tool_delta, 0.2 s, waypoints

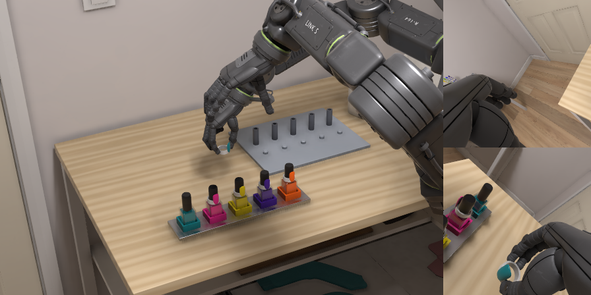R -34 874 1494, 1 100 0, -93 1 -38, 22, tips 12 21 105, 20 55 106, 5 55 105, -8 35 48, -18 34 44. L 7 581 1113, 0 100 0, 100 0 2, 81, tips 13 10 103, 18 -89 104, 3 -90 105, -11 -90 102, -24 -88 86. Base. Camera 993, -2 51 86, 100 4 0

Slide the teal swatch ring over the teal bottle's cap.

R563576493499500542485t502508498i499495499m500497499r500500500l500500500 L500500500500501501500 B500500500
